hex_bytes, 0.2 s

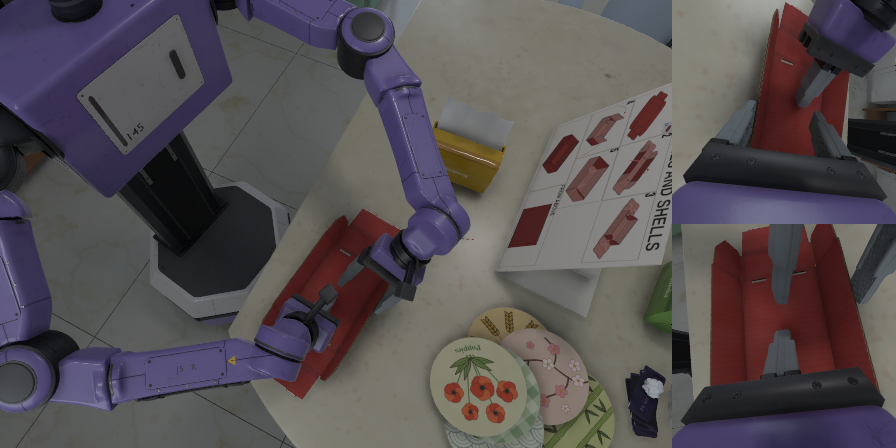R -10 794 195, 34 77 54, 85 0 -53, 0. L 56 753 206, -52 80 -29, -79 -32 52, 76. Base. Camera 814, 1 91 42, 100 -1 0

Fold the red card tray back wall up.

800800800800800800FF67BE8CF8697E38107EE334800800800
